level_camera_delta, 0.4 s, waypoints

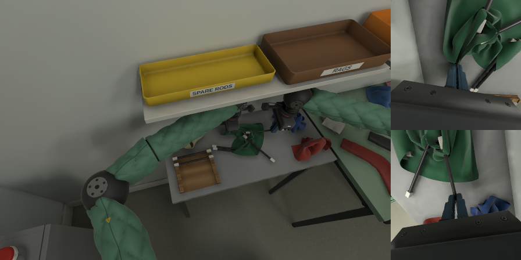R 330 699 431, -6 100 -1, -4 1 100, 7. L 129 721 437, 0 100 0, 9 0 -100, 2. Base. Camera 748, -2 85 52, 100 3 0

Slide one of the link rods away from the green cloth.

R500498500500500499499 L492496496500500500499
